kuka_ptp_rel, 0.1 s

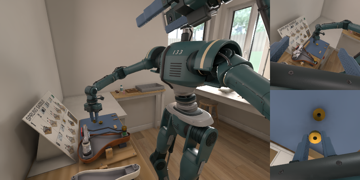R joints 63 45 -81 80 73 -77 -12, 507 -277 48, 0 0 -100, -75 67 0, 26. L joints 47 59 14 118 -58 87 -10, 348 245 549, 37 -87 -32, -92 -38 -3, 110. Torso joints 484. Base. Camera 538 553 480, -36 -89 -28, -92 38 -2

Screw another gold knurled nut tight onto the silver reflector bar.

R: PTP_REL {A1 1.55, A2 -1.30, A3 -0.09, A4 0.49, A5 0.51, A6 -1.58, A7 -8.29}
R: GRIP(15.2)
